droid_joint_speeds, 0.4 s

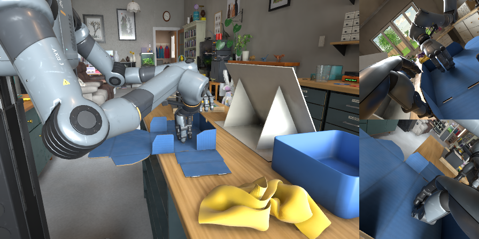R joints 15 28 -35 111 55 -76 -39, 455 -36 820, 1 -1 -100, 7 100 -1, 6, tips 17 32 124, 24 58 125, 6 52 125, -13 52 121. L joints 31 28 -18 77 102 -80 -76, 563 79 876, -3 -52 -86, 6 85 -52, 83, tips 16 3 124, 28 -97 125, 6 -96 125, -17 -97 121. Torso joints 676. Base. Camera 250 -753 1096, 25 93 -27, 96 -26 -1

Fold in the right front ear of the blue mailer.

[0.00, 0.00, 0.00, -0.01, 0.00, 0.00, 0.00, 1.00, -0.001, 0.013, -0.002, -0.001, -0.012, -0.001, 0.000, -0.004, -0.002, 0.000, 0.000, 0.000, -0.49, 0.11, -0.03, 0.76, -0.30, 0.66, 0.53, 0.13, 0.003, 0.002, 0.000, 0.000, 0.000, 0.000, 0.000, 0.000, 0.000, 0.000, 0.000, 0.000, 0.000, 0.000, 0.000, 0.000]
